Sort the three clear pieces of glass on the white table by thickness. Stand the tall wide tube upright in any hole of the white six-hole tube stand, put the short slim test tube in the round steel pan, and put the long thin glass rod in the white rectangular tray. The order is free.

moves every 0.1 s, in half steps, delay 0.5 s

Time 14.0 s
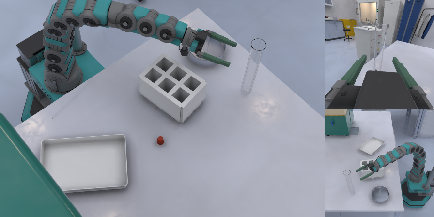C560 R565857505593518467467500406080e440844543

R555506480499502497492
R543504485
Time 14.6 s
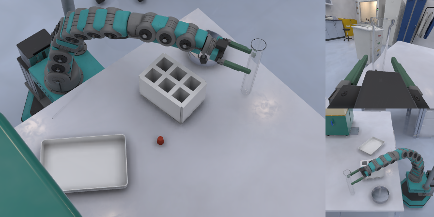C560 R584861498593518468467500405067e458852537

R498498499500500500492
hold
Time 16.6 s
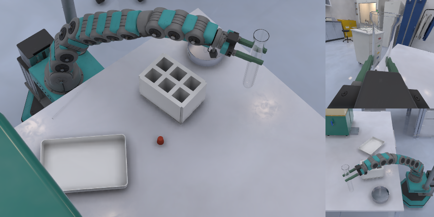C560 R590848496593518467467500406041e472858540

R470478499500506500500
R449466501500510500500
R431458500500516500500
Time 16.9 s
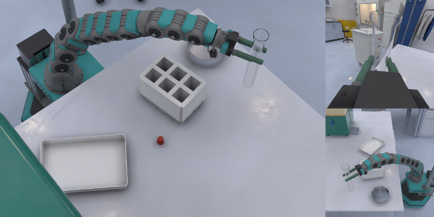C560 R590848496593517467467500406041e471858540

R420448496500518500500
R414448498501520503500
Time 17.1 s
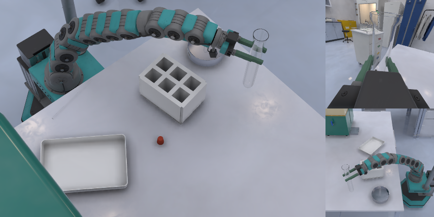C560 R589848496593518467466500406041e471858540

R411446496501522503500
R411452498501522503500
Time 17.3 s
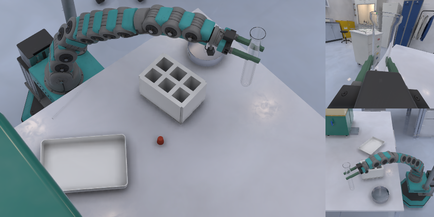C560 R585845496592517464463500407041e468855541

R410450497502522501500
R403456496502522501500
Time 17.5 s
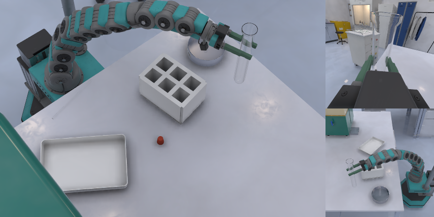C560 R577840496589516458457500410041e461850542

R403470493502524501500
R399478491502524501500
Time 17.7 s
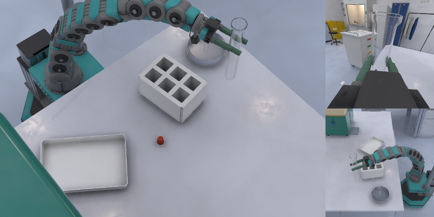C560 R568834496586516451450500413041e454844545

R402492491502522501500
R409506490502522501500
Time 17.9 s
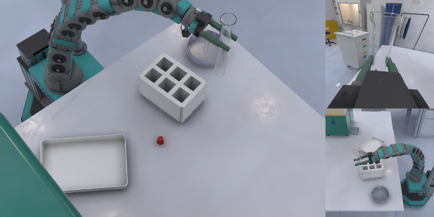C560 R558829495581517444443500418041e447840548

R426510493502518501500e461494524
R450516495503514502500e476498514
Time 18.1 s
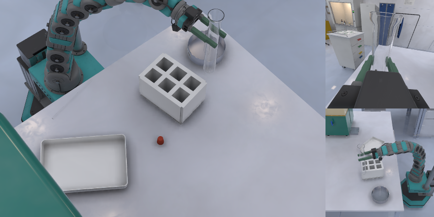C560 R547825495576517437436500423041e440836552

R471510498
R491506500502504501500
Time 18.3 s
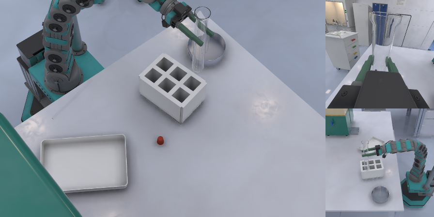C560 R536823494570516431430500429041e433833557

hold
hold
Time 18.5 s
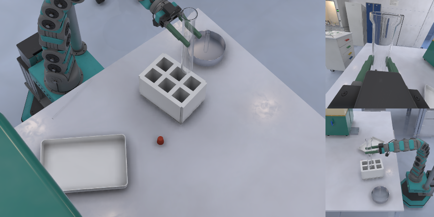C560 R527824493565516425424500435041e427832561

hold
hold
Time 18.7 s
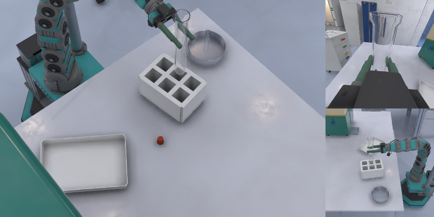C560 R522825492561517423422500438041e423832562

R496512500
R496524500
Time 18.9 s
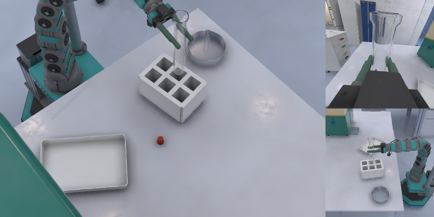C560 R522826492560517422421500439041e423832563

R496530500
R497532501
R497536501
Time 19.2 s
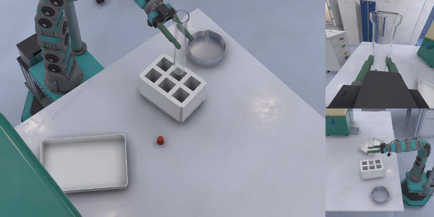C560 R522826492560517422421500439041e423832563

R497546501
R497556501
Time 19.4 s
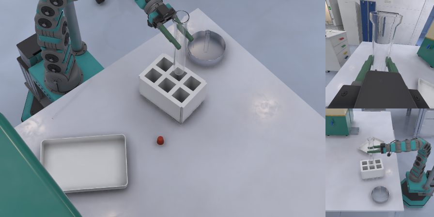C560 R522827492560517422421500439041e423832564

R497566501
R498570499
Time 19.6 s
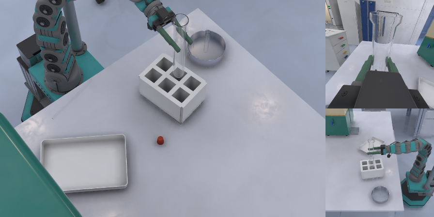C560 R522831492560517422421500439041e422833565

R498566499
R497552498e508516511
